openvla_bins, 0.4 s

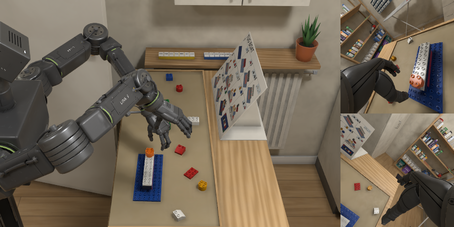R 3 50 1262, -1 77 63, 100 2 0, 81, tips 13 -10 103, 18 89 104, 3 90 105, -11 90 102, -24 88 86. L -46 108 1549, -2 77 63, -73 -44 52, 50, tips 12 -8 104, 21 -70 105, 5 -70 105, -8 -34 53, -18 -33 46. Base. Camera 1172, 1 -77 -64

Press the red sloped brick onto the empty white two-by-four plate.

128 128 128 128 128 128 255 128 128 128 128 128 128 128 128 128 128 128 128 128 128 128 176 128 166 128 107 110 160 128 128 128 128 128 128 128 128 128 128 129 129 128 128 129 128 128 128
